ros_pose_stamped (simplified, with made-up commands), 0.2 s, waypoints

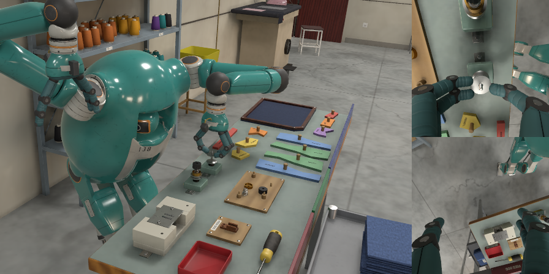R 285 -419 1126, 0 0 -100, 0 100 0, 126, tips 0 -75 146, 12 74 147, -12 74 147. L 378 30 905, 1 -1 -100, -98 -18 0, 24, tips 0 23 130, 12 -19 130, -12 -17 130. Base. Camera 1158 -962 1495, -58 71 -39, 76 65 6
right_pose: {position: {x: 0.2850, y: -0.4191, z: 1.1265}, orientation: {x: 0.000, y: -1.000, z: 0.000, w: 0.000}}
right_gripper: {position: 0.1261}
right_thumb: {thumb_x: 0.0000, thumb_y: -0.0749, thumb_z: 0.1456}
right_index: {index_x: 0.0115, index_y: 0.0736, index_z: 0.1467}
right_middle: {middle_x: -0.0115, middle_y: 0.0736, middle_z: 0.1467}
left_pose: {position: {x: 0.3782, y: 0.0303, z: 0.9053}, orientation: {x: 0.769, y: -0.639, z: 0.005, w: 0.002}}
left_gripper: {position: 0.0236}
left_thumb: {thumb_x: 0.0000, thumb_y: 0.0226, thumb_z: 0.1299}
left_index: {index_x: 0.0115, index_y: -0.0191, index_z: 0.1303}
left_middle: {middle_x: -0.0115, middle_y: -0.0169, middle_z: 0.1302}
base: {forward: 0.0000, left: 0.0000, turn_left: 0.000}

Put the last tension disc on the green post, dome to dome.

right_pose: {position: {x: 0.2851, y: -0.4192, z: 1.1264}, orientation: {x: 0.000, y: -1.000, z: 0.000, w: 0.000}}
left_pose: {position: {x: 0.3782, y: 0.0303, z: 0.8993}, orientation: {x: 0.769, y: -0.639, z: 0.005, w: 0.001}}
left_gripper: {position: 0.0089}
left_thumb: {thumb_x: 0.0000, thumb_y: 0.0184, thumb_z: 0.1286}
left_index: {index_x: 0.0115, index_y: -0.0165, index_z: 0.1293}
left_middle: {middle_x: -0.0115, middle_y: -0.0144, middle_z: 0.1292}
base: {forward: 0.0000, left: 0.0001, turn_left: 0.000}
